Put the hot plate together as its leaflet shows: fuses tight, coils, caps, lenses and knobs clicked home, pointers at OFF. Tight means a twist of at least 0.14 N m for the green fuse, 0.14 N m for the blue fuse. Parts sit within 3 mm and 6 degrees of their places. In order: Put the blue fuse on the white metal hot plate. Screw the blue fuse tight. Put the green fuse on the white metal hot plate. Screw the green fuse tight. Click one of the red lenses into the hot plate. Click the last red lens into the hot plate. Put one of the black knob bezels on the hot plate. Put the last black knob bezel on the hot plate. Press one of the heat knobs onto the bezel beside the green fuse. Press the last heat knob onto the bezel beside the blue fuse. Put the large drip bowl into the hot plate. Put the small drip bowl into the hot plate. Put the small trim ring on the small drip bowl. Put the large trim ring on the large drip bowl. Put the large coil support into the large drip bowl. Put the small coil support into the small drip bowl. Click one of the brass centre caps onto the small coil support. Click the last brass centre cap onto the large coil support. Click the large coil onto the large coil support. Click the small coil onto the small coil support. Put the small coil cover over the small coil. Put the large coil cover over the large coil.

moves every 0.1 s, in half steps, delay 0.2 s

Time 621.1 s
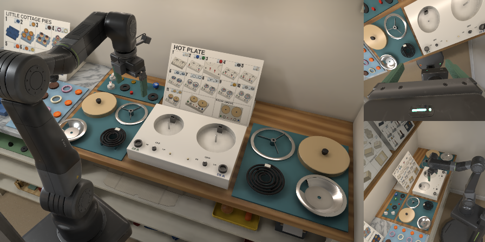C545 R455674461500600500579500439110e414600380

hold
B499505500
B498517500
B495532500
B493545500
B492554500
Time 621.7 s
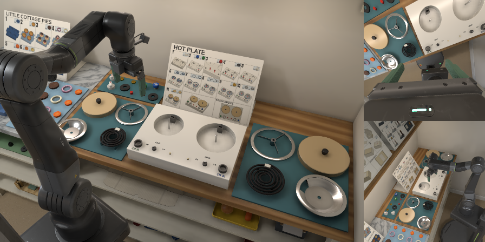C545 R447675466500600500579500438110e408600383

B492556500
B493551500
B494542500
B496528500
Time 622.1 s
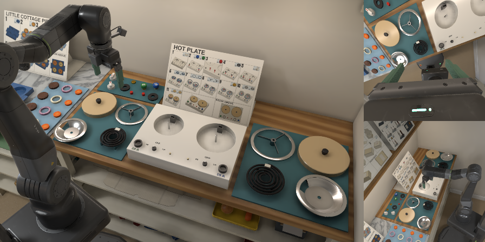C545 R426674478500600500579500439110e388600395

R505500496 B498512500
hold
hold
hold
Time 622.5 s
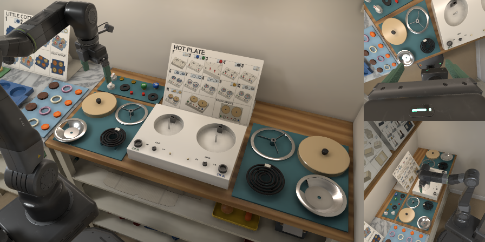C545 R423674480500600500579500439110e381600398

hold
hold
hold
hold
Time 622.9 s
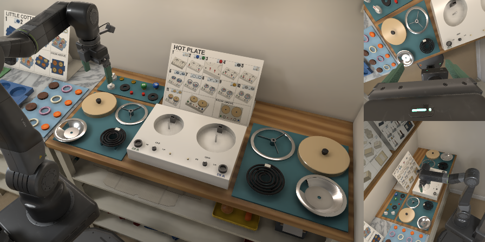C545 R423675480500600500579500438110e381600398

R512520523500500500460
R525542550500498500460
R535558570500494500460
R537560574500490500500
R539562575502488499460
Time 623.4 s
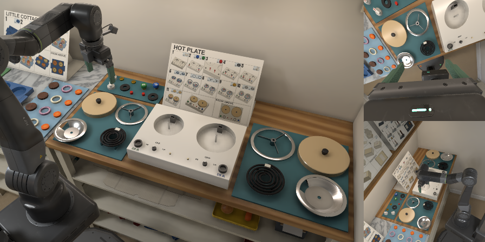C545 R427682489500600499580500440087e385601410

R540564577502488499472
R538564577502488499500
R537564575502488499500
R537562575502486499500
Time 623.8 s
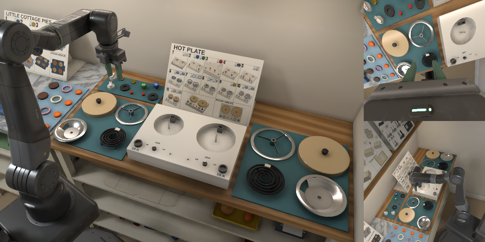C545 R434694503500600499584500446042e392606430

R537562575502486499500
R539562575502488499500
R539562575502488499500
R537562575502488499500
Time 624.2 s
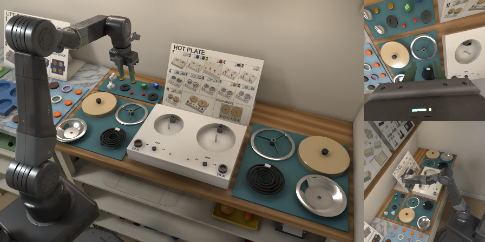C545 R443710522500600500590500456042e400616448

R537562575502488499500
R537562575502488499500
R537562575502488499500
R537562575502488499500
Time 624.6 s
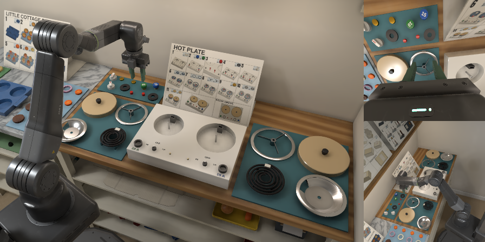C545 R452723538499600500593500464042e407630465

R539562575502488499500
R539562573500490500500
R534562568502492499500
R525556550
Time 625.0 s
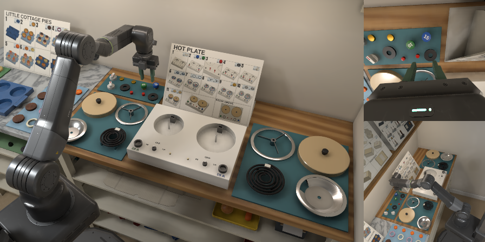C545 R459735553499600500596500471042e413650480

R516544528
R506524510
hold
hold
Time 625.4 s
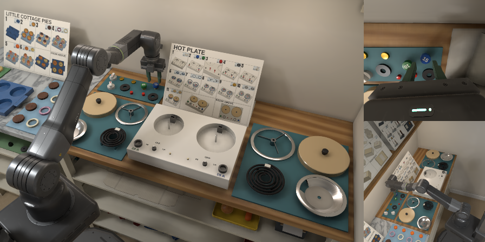C545 R464747562500600500596500474042e416663486

hold
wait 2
R501496497
R500496496
R500496496
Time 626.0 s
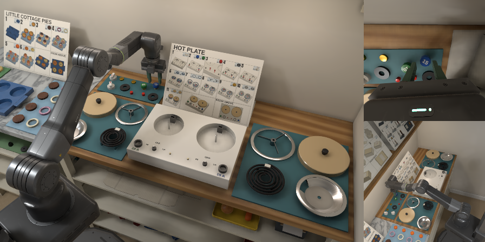C545 R464747562500600500596500474042e416663486

hold
hold
R499498498
R499480498
R499446498
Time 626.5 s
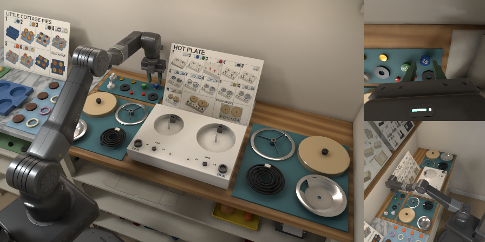C545 R464747562500600500596500474042e416662486

R499416498
R498400496
R501400497500490500500
R501412497498472501500
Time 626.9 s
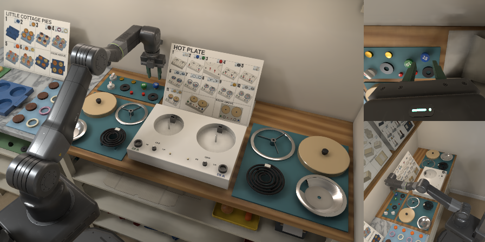C545 R464731562500600501596500474042e415658484

R502430499498456501500
R502446499500442500500
R502476499500434500500
R502512499500432500500
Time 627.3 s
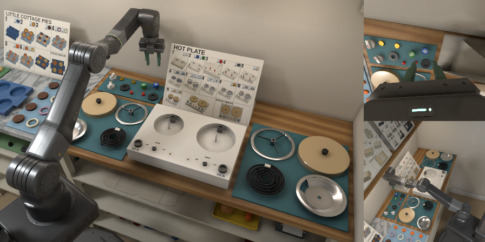C545 R464716563500600500600500504042e415657483

R502552499500444500500
R501578497500466500500
R501594497500484500500
R499602498
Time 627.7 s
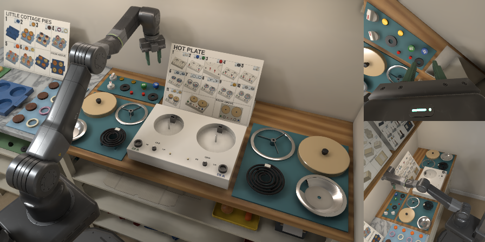C545 R465725563500600500591501542042e416659484

R499592498
R498570496502500499500
R498544496
hold
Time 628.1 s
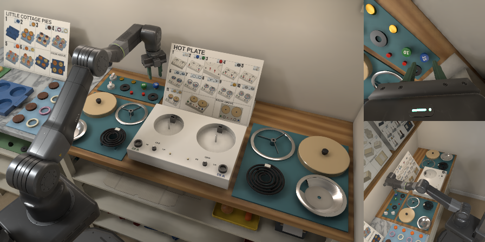C545 R465743563499600499590501544042e417663486

R501502497
hold
hold
R499512498500498500500
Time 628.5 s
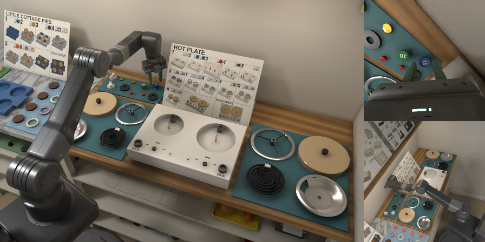C545 R465747563500600500590500544042e417664486

R500526500500496500500
R502528499
R501516497
hold
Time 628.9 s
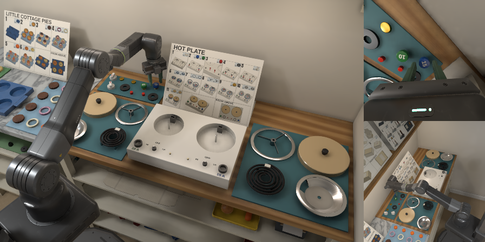C545 R465751563500600500589500546042e417666487

R499500498
hold
R499498498500500500460
R498498496500500500460
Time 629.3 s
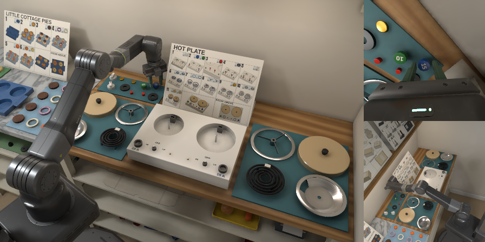C545 R465752563500600500589500546042e417667488

R498498496500500500460
hold
R501498497500500500490
R501498497500500500490
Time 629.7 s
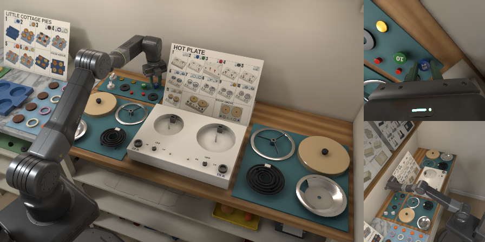C545 R465752563500600500589500546031e417666488

R501498497500500500490
hold
R499498498
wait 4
R499480498
R499462498
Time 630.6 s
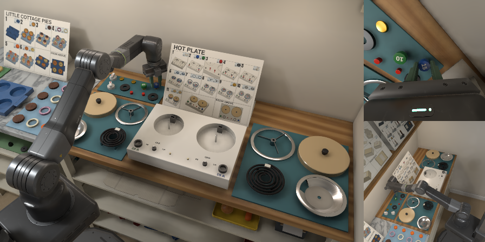C545 R465752563500600500589501546030e417667488

R499446498
R500444496
R500462496
hold
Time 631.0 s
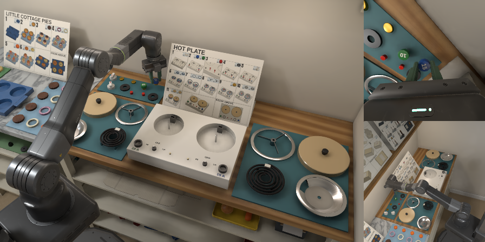C545 R465742563500600500589500546030e417663486

hold
hold
R488480470
R475462439
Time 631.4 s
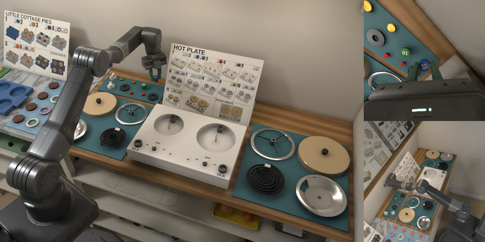C545 R465741563500600500589500546030e417663486

R465446415
R465448409
R466448406
R469448404498498501500
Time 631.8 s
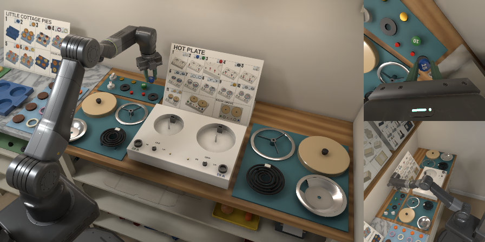C545 R458732548500600500589500546030e412641474

R483452401500492500500
R501460398500486500500
R525472397498478501500
R546482401498474501500
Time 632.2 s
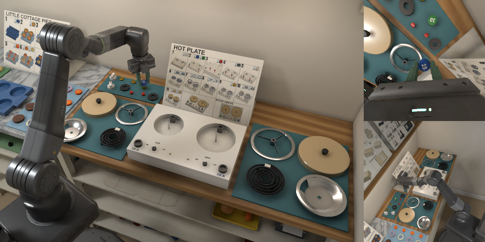C545 R455722524500600501585500552030e407624457

R561490406498472501500
R567496410499472498500
R569498411499472498500
R570498413500472500500
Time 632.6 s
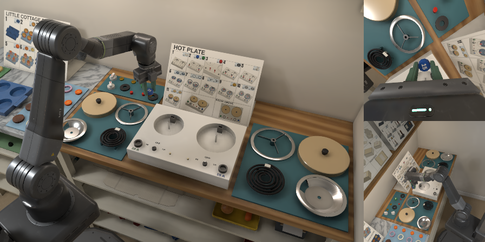C545 R467720507500600500574500567030e411618446

R570498413500472500500
R570498413499472498500
R568498414499472498500
R568498414499472498500
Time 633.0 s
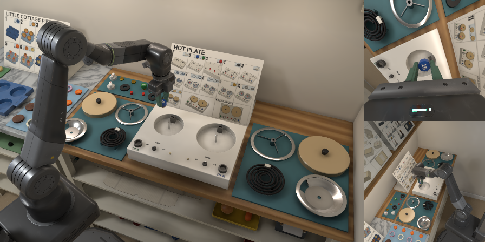C545 R482720488500600500559500581030e418616438

R568498414500472500500
R568498414498472501500
R568500414497472499500
R568500414499472498500
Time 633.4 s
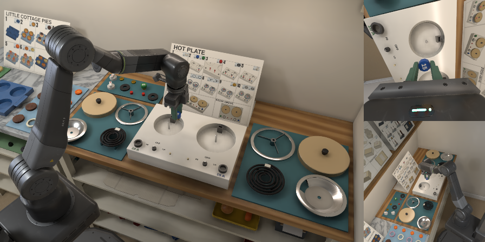C545 R499720468499600500538500592030e425617432

R568498414499472498500
R568498412500472500500
R568498414500472500500
R568498414499472498500
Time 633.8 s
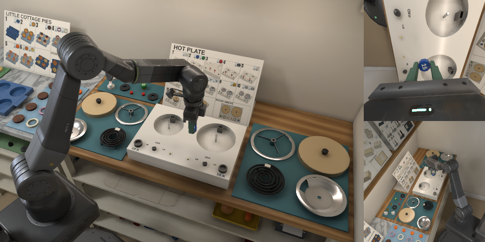C545 R512720452500600500520500598030e434619425

R568498414499472498500
R566500414500476500500
R564514418500482500500
R557528427499490498500
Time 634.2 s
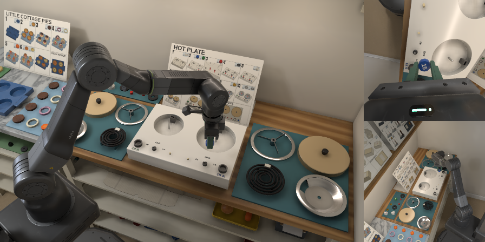C545 R529721431499600500499500600030e444624419

R536542455499496498500
R510546483
R497530499
hold
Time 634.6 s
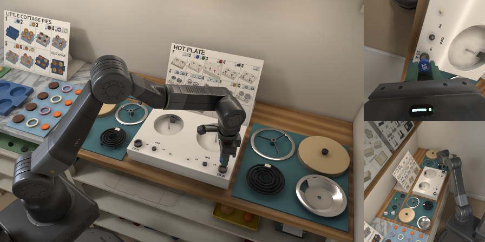C545 R536730423500600500496500600030e452630416

hold
R497498499
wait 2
R496498502
hold
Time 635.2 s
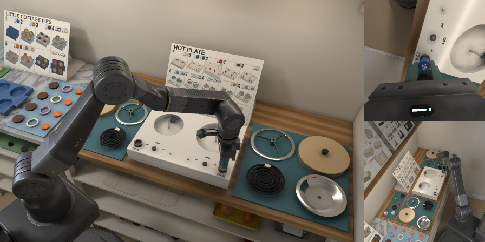C545 R535730423500600500496500600030e452630416

hold
R496498500
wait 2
R498506501
R499514503
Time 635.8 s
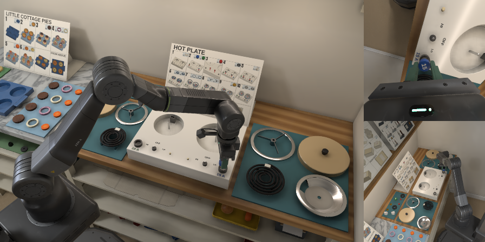C545 R535730423500600500496500600030e452630416

R498514501
R497510499
R497508499
R498508501
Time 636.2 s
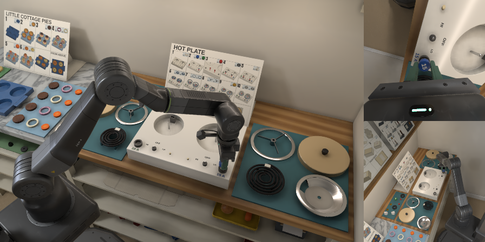C545 R535733423500600500496500600030e453631416

hold
hold
R496502500500544500500
R496502500500588500500
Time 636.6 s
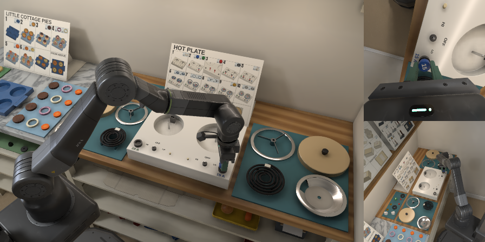C545 R535734423500600500496500600030e454632416

R496502500500606500500
R496502500500608500500
R496502500500610500500
R496502500500610500500
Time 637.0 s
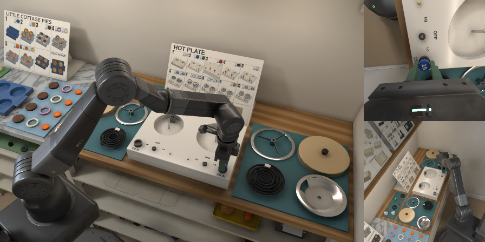C545 R535734423500600500553500585030e454632416

R496502500500610500500
R496500500500610500500
R496500500500610500500
R496500500500608500500
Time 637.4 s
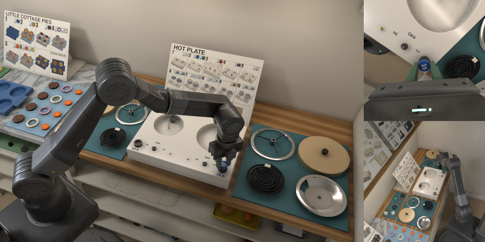C545 R536734423500600500599500510030e454632416

R496500500500608500500
R495500498500610500500
R495500498500610500500
R495500498500610500500
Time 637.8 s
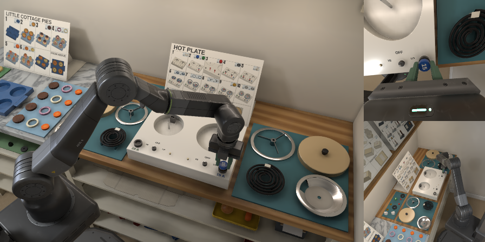C545 R536735423500600500577500436030e454632416

R494500500500610500500
R494500500500608500500
R494500500500608500500
R494500500500610500500
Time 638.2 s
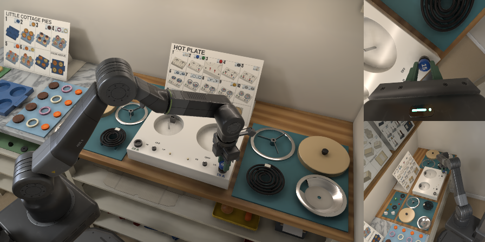C545 R536735423500600500508500400030e454632416

R494500500500610500500
R494500500500610500500
R494500500500608500500
R494500500500608500500
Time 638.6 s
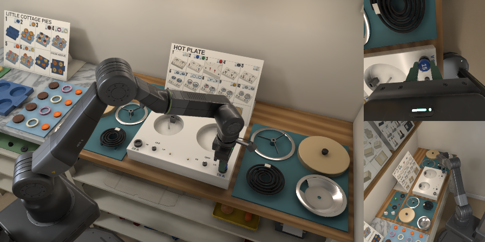C545 R536735423500600500434500425030e454632416

R494500500500610500500
R494500500502610499500
R494500502502610499500
R496500502500608500500
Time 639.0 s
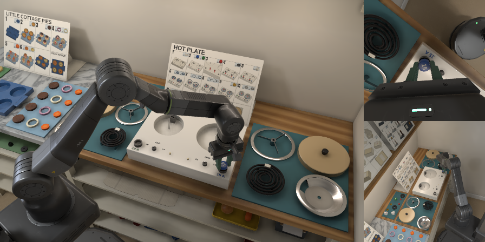C545 R536735423500600500400500495030e454632416

R496500502500608500500
R496500502502606499500
R496500502500594500500
R496500502500576500500
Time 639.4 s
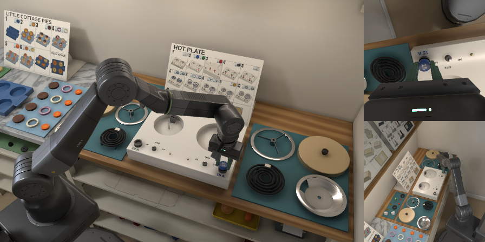C545 R536735423500600500426500567030e454632416

R496500502500544500500
R496500502500516500500
hold
hold
